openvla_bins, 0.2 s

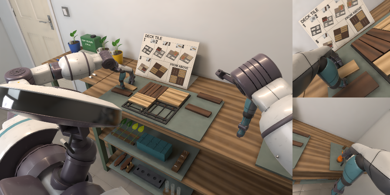R 355 83 675, 6 82 58, 86 -34 39, 119, tips 21 -14 152, 30 130 154, 6 130 155. L -124 -87 1389, 7 81 58, -63 49 -60, 51, tips 21 -22 153, 30 -93 155, 5 -93 154. Base. Camera 753, -6 -82 -57

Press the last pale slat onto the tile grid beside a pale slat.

128 128 128 128 128 128 255 128 128 128 128 128 128 128 128 128 128 128 128 128 128 128 107 128 128 128 128 128 128 128 128 128 128 128 128
